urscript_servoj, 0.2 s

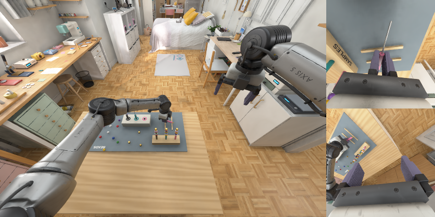R joints 112 5 -98 54 -69 98 -131, 624 -13 431, 0 0 -100, 0 -100 0, 94. L joints 76 37 -95 69 87 -70 -44, 625 272 57, 1 -7 -100, 98 21 0, 11. Torso joints 374. Base. Camera 226 41 701, 56 35 -75, 53 -85 0
servoj([1.9491, 0.0854, -1.7067, 0.9381, -1.2064, 1.7123, -2.2883]) # right
rq_move(0) # right
servoj([1.3191, 0.6379, -1.6663, 1.2091, 1.5147, -1.2229, -0.7733]) # left
rq_move(224) # left
set_torso([0.374])
set_base([0.000, 0.000, 0.0000])

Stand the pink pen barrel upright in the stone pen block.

servoj([1.3342, 0.6507, -1.6676, 1.2305, 1.5102, -1.2537, -0.9197]) # left
rq_move(254) # left
set_base([0.000, 0.000, -0.0001])
